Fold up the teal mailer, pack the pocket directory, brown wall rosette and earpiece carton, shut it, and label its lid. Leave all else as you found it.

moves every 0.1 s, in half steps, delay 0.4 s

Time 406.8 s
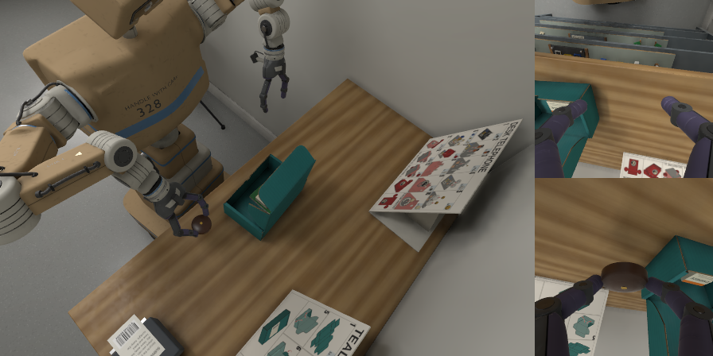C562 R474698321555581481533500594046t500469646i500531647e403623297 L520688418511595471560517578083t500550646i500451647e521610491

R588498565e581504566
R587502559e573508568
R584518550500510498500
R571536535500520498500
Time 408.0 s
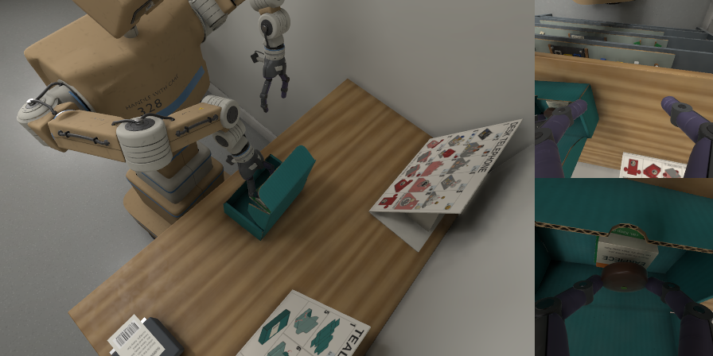C562 R517712349550581471549500587046t500469646i500531647e447633335 L520688418511595471560517578083t500550646i500451647e521610491

hold
hold
hold
hold
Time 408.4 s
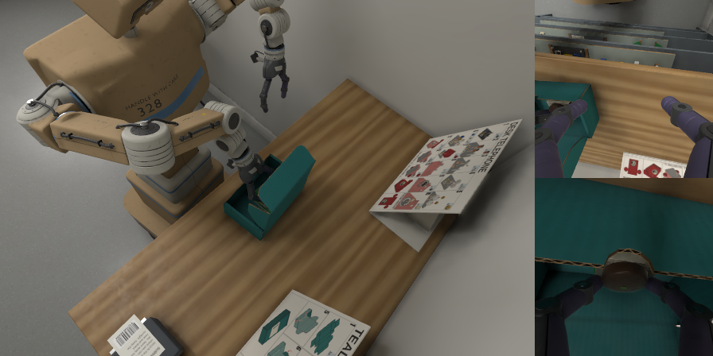C562 R517716349551581471550500587046t500469646i500531647e448636335 L520688418511595471560517578083t500550646i500451647e521610491

R494498497
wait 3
Rt500505499i500492499 L516504468498524491500
R496492499t500501500i500499500 L534510439495548485500
R496468499t500498500i500502500 L543514422493558482500
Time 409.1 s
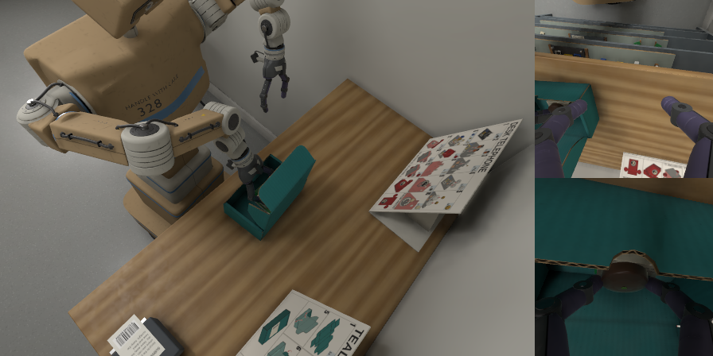C562 R517716348551581471550500587046t500469646i500531647e448636334 L520688418511595471560517578083t500550646i500451647e521610491

R490440500500496500500t500496500i500504500 L545512423491560480500
R469426501502476509500t500489500i500510500e464444465 L542510424491558480500e516518456
R448424497507458516500 L540510426491560480500e515516454
R423442474508464514500i500506500 L532508439492560486500e513518464
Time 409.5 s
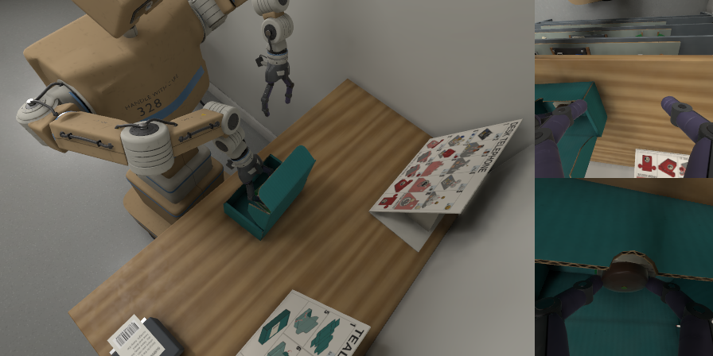C562 R517715348551581471550500587047t500469646i500532647e448636334 L524689412510594468573515567083t500550646i500451647e523612487

R407462451504480509500 L525504452492562490500
R398480435501492504500 L519502465493562495500
R400482427502500502500 L514500470494560497500
R409472418506514499500 L512500470494562497500
